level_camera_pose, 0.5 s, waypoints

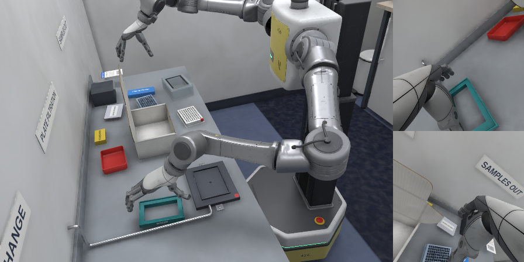R -295 485 1242, 0 100 0, -100 0 -9, 104, tips 9 -10 133, 25 112 135, 7 113 135, -11 113 131. L -177 721 654, 0 100 0, 99 0 12, 104, tips 6 35 118, 25 -136 118, 7 -137 118, -11 -137 114. Base. Camera 769, -5 58 81, 100 9 0
R426621561500600500400500491104t500500500i500500500m500500500r500500500 L456680413500600500599500512104t500500500i500500500m500500500r500500500 B500500500

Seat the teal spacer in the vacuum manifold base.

L456681413500600500599500515104m500500499
